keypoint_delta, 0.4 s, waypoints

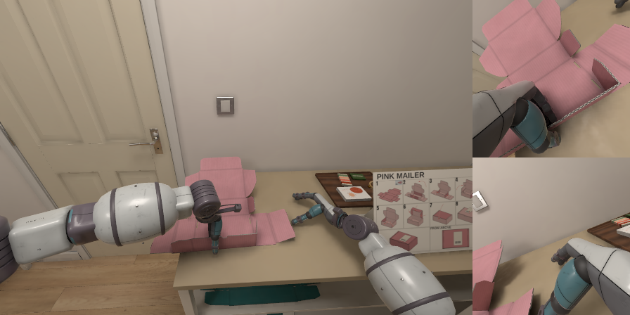R 265 624 600, -78 54 30, 29 -11 95, 119, tips 21 -14 152, 30 126 155, 5 130 154. L -78 635 434, 3 93 -37, 10 -37 -92, 20, tips 22 -28 153, 29 -67 151, 6 -71 151. Base. Camera 1456, 0 52 86, 100 0 0

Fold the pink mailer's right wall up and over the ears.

R444506498501499499500500500t500500500i500504499m500500500 L499515499501493489499501501t500498500i500491503m500492504 B500500500
